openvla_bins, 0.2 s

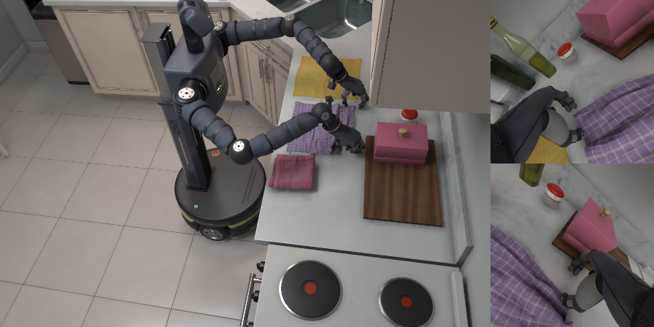R 394 -56 1646, 12 63 77, 97 9 -22, 45, tips 15 16 124, 24 77 125, 7 75 125, -10 40 66, -21 39 60. L 449 -244 1792, 11 63 77, -97 -10 23, 41, tips 15 -19 124, 24 -74 126, 7 -76 125, -10 -40 66, -22 -39 60. Base. Camera 2196, -11 -63 -77

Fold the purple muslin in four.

128 128 128 128 128 128 123 128 129 129 128 128 128 128 128 128 128 128 128 128 128 128 128 128 128 128 128 128 121 128 129 128 128 127 128 128 128 128 128 128 128 128 128 128 128 128 128
